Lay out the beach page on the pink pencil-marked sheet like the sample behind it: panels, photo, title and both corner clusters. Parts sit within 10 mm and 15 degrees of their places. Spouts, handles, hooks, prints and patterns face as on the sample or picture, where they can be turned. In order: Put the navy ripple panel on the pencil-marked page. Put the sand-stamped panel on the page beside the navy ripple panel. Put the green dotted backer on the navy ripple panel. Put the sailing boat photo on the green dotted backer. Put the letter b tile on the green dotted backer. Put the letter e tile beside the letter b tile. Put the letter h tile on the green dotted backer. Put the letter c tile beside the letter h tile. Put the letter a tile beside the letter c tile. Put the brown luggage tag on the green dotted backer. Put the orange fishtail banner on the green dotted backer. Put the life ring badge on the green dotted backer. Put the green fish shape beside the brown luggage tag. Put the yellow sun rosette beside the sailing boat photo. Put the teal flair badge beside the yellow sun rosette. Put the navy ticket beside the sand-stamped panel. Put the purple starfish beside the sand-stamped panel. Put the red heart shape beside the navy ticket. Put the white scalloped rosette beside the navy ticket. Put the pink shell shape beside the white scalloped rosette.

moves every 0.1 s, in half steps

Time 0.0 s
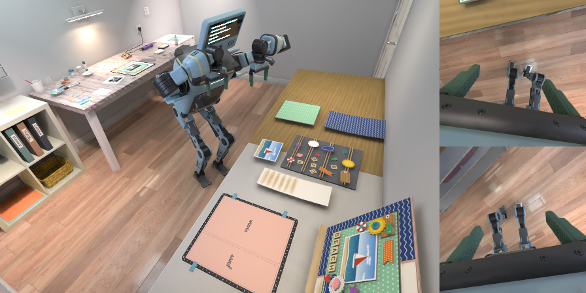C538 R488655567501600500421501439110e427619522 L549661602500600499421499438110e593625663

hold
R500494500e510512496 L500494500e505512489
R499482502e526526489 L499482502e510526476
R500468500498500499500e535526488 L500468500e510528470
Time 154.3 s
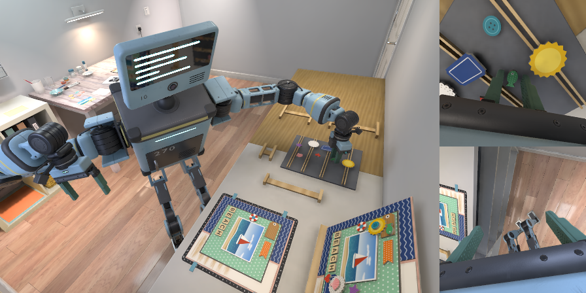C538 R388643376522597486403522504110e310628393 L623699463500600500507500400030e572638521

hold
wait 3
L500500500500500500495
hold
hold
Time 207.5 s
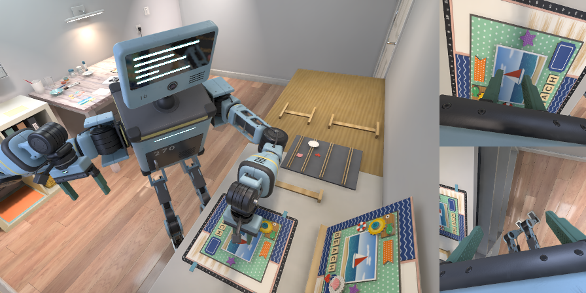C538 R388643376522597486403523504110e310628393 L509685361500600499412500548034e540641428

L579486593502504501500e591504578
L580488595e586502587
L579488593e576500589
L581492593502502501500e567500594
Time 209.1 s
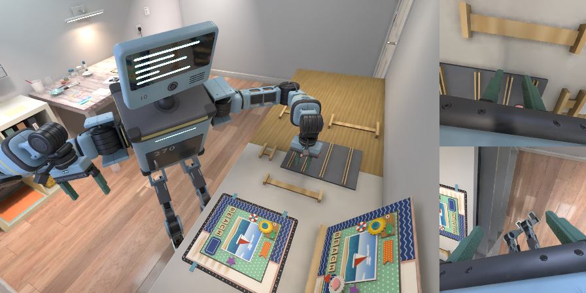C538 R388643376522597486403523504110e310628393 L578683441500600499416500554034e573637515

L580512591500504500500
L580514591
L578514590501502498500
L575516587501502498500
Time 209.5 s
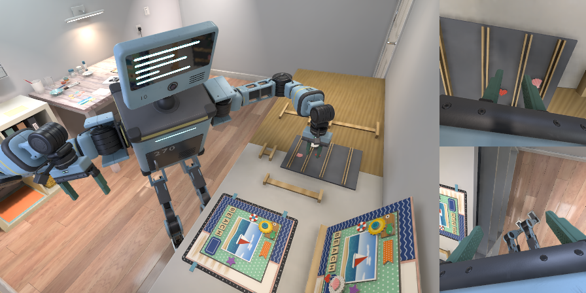C538 R388643376522597486403523504110e310628393 L596686460500600499417501556034e568633531

L569516580500502500500
L551514560500502500500
L532510537
L517504518
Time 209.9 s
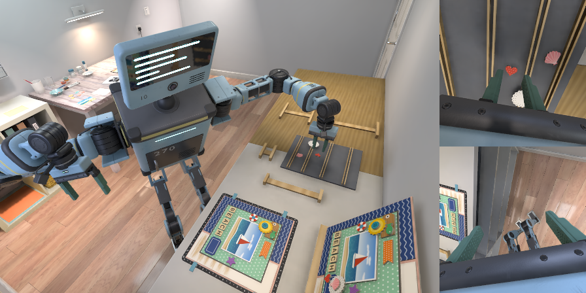C538 R388643376522597486403522504110e310628393 L605689472500600499418501557034e564630537

hold
hold
hold
L501510498
L501522498
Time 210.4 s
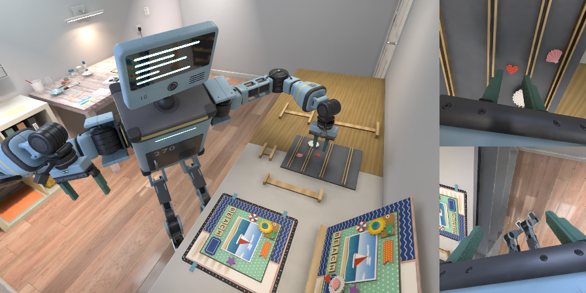C538 R388643376522597486403522504110e310628393 L606689472500600499418501557034e564630537

L501530498502502501500
L501532498
L501530498
L500522500
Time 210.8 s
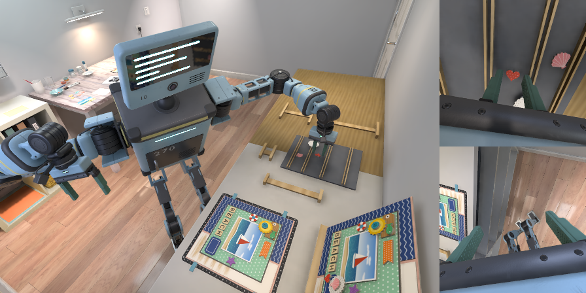C538 R388643376522597486403522504110e310628393 L606696471500600500418500558034e565631536

L498516499
L498514499
L500510500
hold
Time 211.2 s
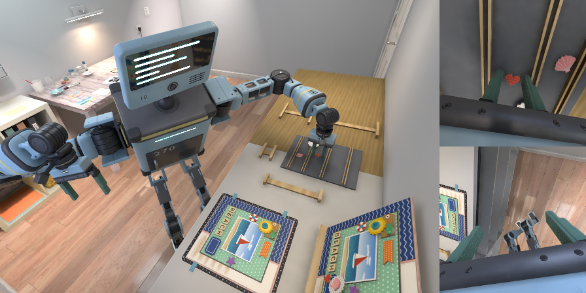C538 R388643376522597486403522504110e310628393 L606699471500600500418500558034e565631536

hold
L500498500500500500485
hold
L500500500
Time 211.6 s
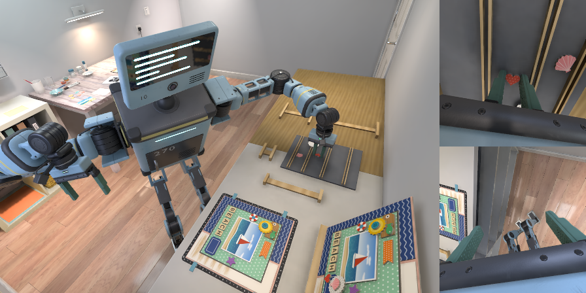C538 R388643376522597486403522504110e310628393 L606699471500600500418500558025e565631536

hold
hold
L500500500500500500494
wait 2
L500484500
L496466498
L484450487500494500500
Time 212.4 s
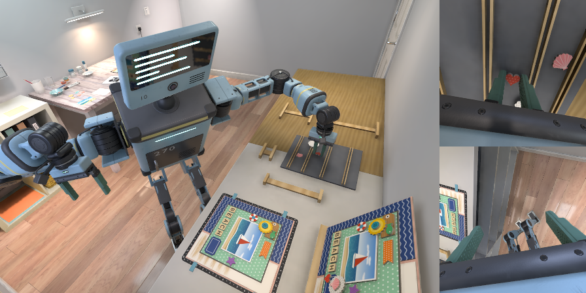C538 R388643376522597486403522504110e310628393 L606695471500600500418500558024e565630536

L465444469500486500500
L439460447500476500500
L418478430500468500500
L409488422500464500500
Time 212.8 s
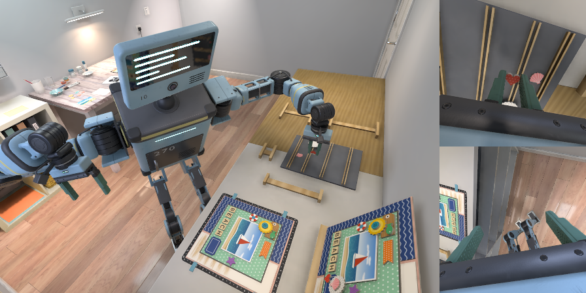C538 R388643376522597486403522504110e310628393 L594687461501600500410501543024e566631533

L407492421500462500500
L409492422500462500500
L409492422499462502500e526518431
L407494421499462502500e523514421
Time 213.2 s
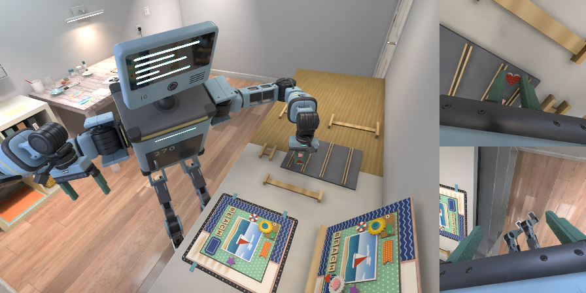C538 R388643376522597486403522504110e310628393 L574685444501600500401501517024e571636521

L409494422500464500500e521514411
L409498422500464500500
L408496419499462502500
L407498421499462502500
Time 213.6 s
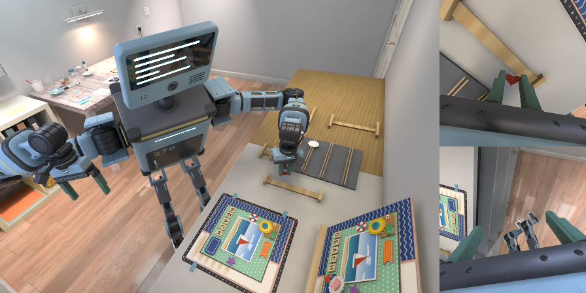C538 R388643376522597486403522504110e310628393 L553684427500600500401500490024e575640500

L409498422500462500500
L408500419498462499500e487510384
L408502419498462499500
L409502422499462502500
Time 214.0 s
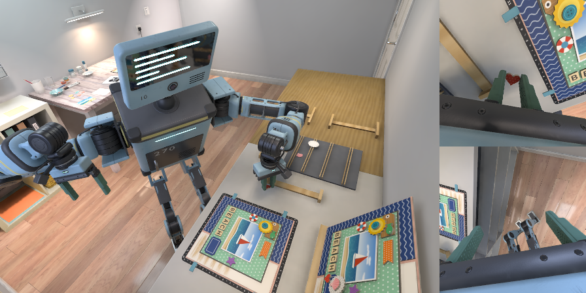C538 R388643376522597486403522504110e310628393 L533684409501600500407501463024e572642475

L409504422499462502500
L409504422500464500500
L407506421498464499500e443502397
L407506421498462499500
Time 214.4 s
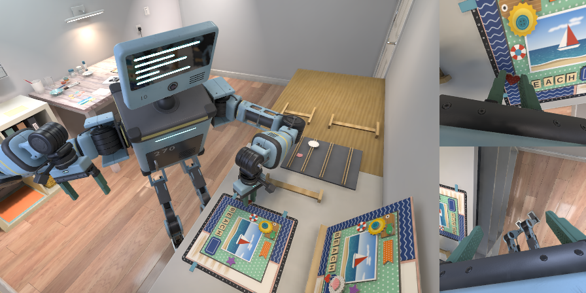C538 R388643376522597486403522504110e310628393 L513685392500600500421501439024e561644451

L409508422497462501500
L407508421499462502500
L409510422500464500500
L414512426498466499500e414496430
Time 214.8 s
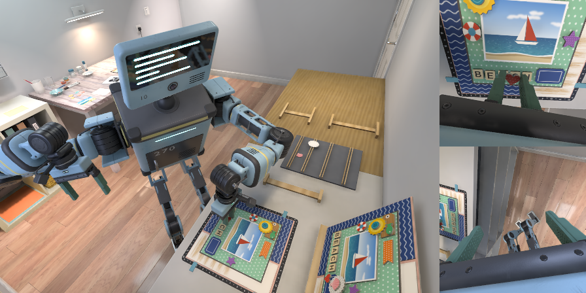C538 R388643376522597486403522504110e310628393 L493687375500600501441501419024e544645432

L425518435497470501500
L453532457497480501500
L480546481
L496540494
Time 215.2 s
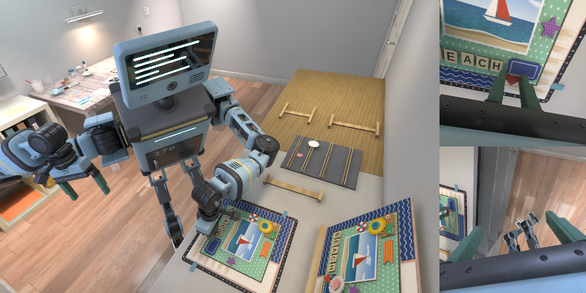C538 R388643376522597486403522504110e310628393 L482693366500600500454500411024e532647424

L503528499500498500500
L503520499
L500516500
L500510500
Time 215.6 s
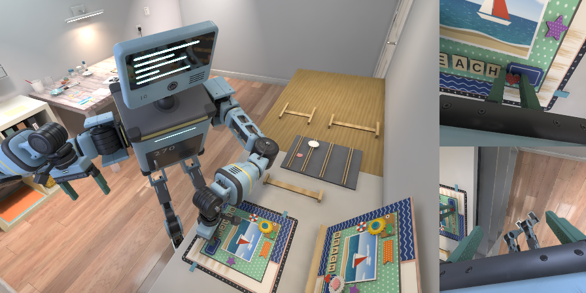C538 R388643376522597486403522504110e310628393 L482698366500600500455500411024e531650424

hold
hold
hold
L500500500500500500510
L500500500500500500506
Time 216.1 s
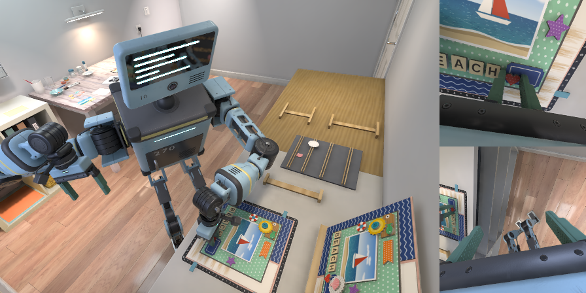C538 R388643376522597486403522504110e310628393 L482698366500600500455500411031e531650424

hold
hold
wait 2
L500480500
L503460503
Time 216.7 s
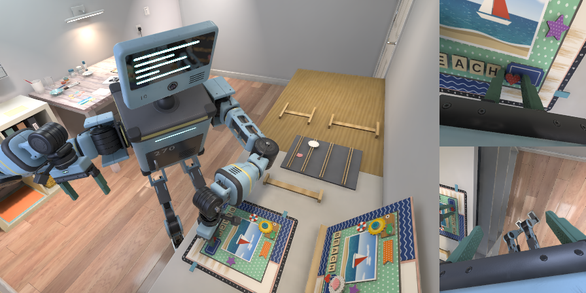C538 R388643376522597486403522504110e310628393 L482697366500600500455500411030e532650424

L518446518
L541446538500498500536e549472524
L566456561e575480548
L583474581500498500500e594478571
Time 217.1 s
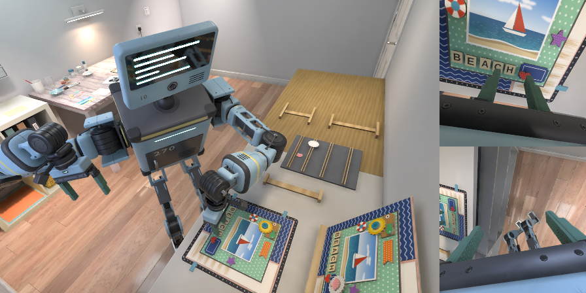C538 R388643376522597486403523504110e310628393 L490686373500600499455500410050e541645430

L590482591e597472585
L592484593502496501500e588480592
L590486593e577494598
L590488591502496501500e569496606
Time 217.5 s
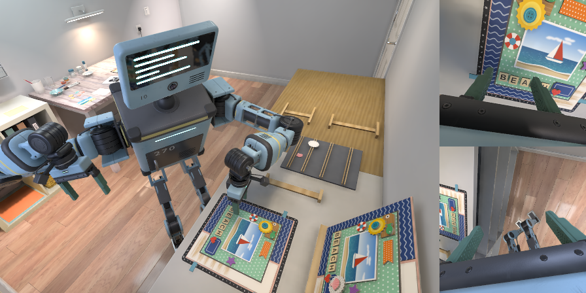C538 R388643376522597486403523504110e310628393 L509682393500600499457499410066e561641449

L592490592e562494614
L592492592503498499500e553492619
L590494591503496499500
L590494591
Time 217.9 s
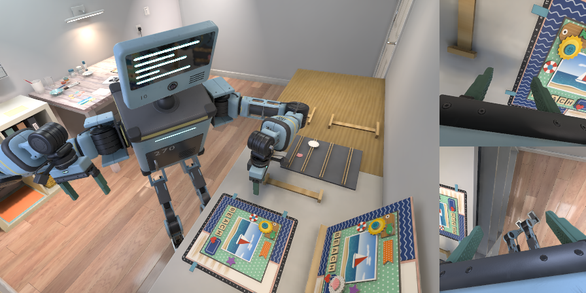C538 R388643376522597486403523504110e310628393 L529680412500600499460500408066e572639475

L589496590500498500500
L590498591500496500500
L590498591
L590500591502496501500
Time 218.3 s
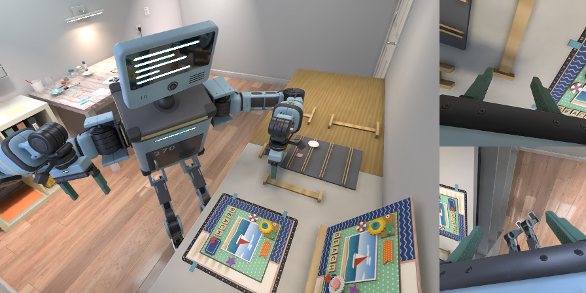C538 R388643376522597486403523504110e310628393 L549680432500600499462499408066e575637504

L590502591
L589504590501496498500
L590506591
L590508591500498500500
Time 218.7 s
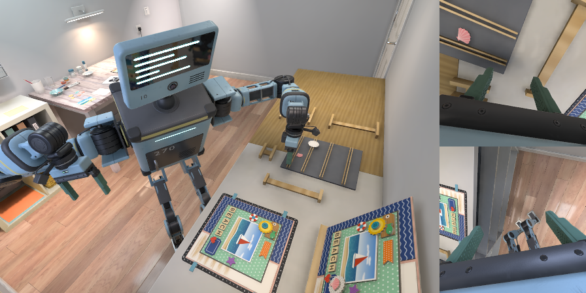C538 R388643376522597486403523504110e310628393 L568680452500600499464499407066e568632529

L590510591502496501500
L589510590e463486565
L589512588500498500500
L589514588498496499500
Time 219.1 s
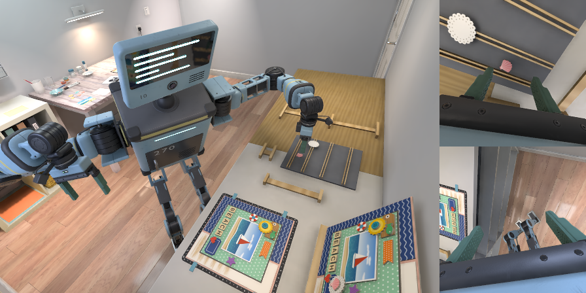C538 R388643376522597486403523504110e309627393 L588683472500600499466499406066e560629544

L586518587501496498500
L579516582
L561512562
L538506539500498500500
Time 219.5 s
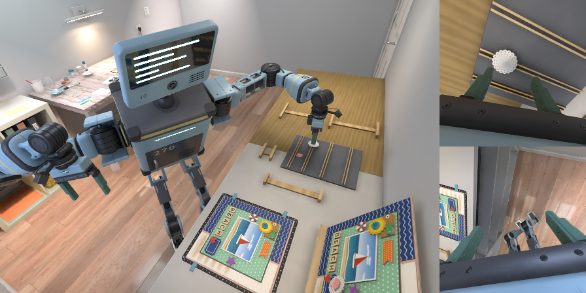C538 R388643376522597486403522504110e309628393 L604686489500600499468499405066e556626549

L518502518
hold
hold
hold
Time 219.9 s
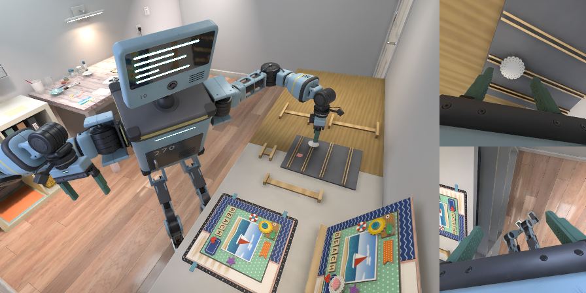C538 R388643376522597486403522504110e309628393 L607686491500600499469499405066e556626549

hold
hold
L500512500
L498524499501502498500
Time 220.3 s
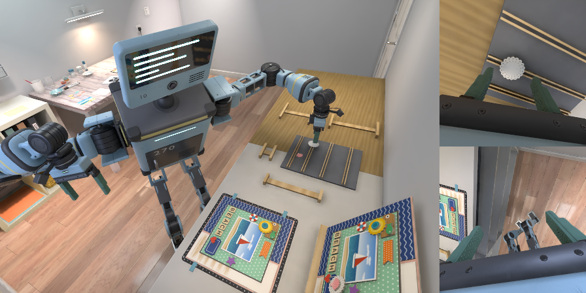C538 R388643376522597486403522504110e309628393 L607688491500600499468499405066e556626549

L498532499e500506500
L499534502e500508500
L500530500
L500522500
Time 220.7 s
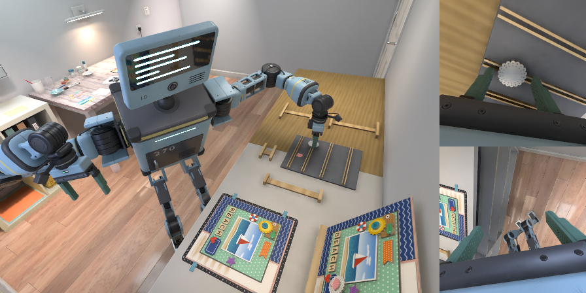C538 R388643376522597486403522504110e310628393 L607695491501600499468500405066e556627549

L500518500
L500514500
L500508500
hold
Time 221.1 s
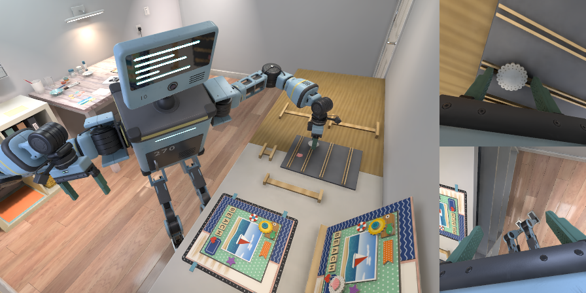C538 R388643376522597486403522504110e310628393 L607697491501600499468500405066e556627548

hold
L500500500500502500485
hold
hold
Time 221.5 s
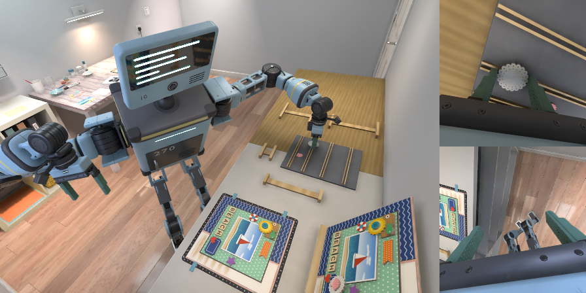C538 R388643376522597486403522504110e310628393 L607697491501600499467500406052e556627548

hold
L500500500500500500497
hold
hold
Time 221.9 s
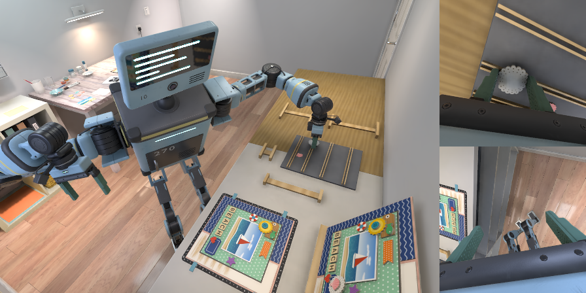C538 R388643376522597486403522504110e310628393 L607697491501600499467500406049e556627548

hold
L500482500
L497464497
L483450482
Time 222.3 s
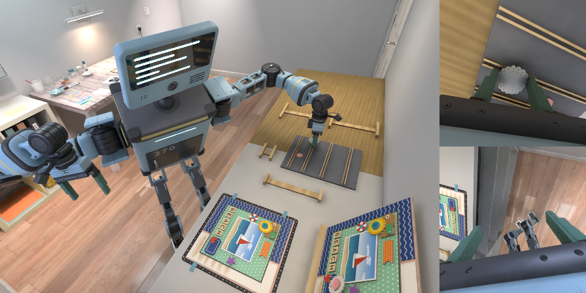C538 R388643376522597486403522504110e310628393 L606692490501600500467500406049e556627549

L468446463
L445462439
L427482419502502501500
L418492409501504503500e530520465
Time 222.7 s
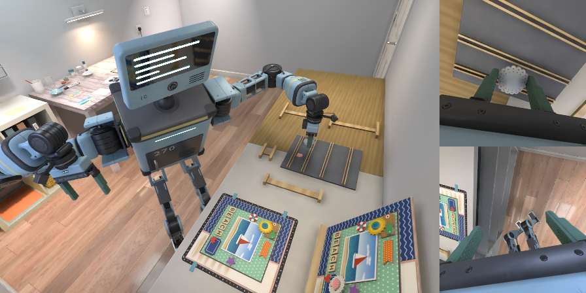C538 R388643376522597486403522504110e310628393 L593685476501600500466500406049e558627546

L417492406499504502500
L419492407
L416496410500502500500
L417496408500504500500
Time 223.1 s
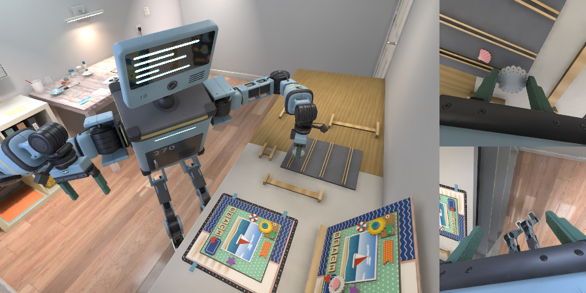C538 R388643376522597486403522504110e310628393 L575683456501600500464500407049e566631535

L418496409
L418496409499502502500
L418498409499504502500
L419500407
